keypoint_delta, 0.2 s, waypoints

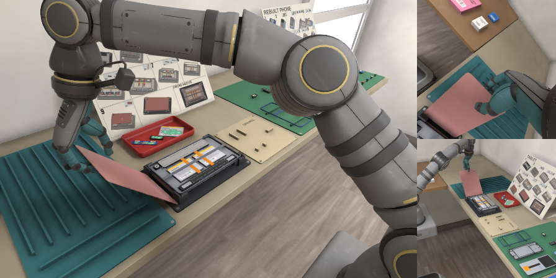R -174 293 356, 30 91 29, -66 41 -63, 23, tips 13 21 104, 18 58 105, 4 56 105. Base. Camera 1303, 2 57 82, 100 -4 0

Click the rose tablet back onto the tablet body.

R527478525490507491498499498t500503500i500496500m500496500 B500500500
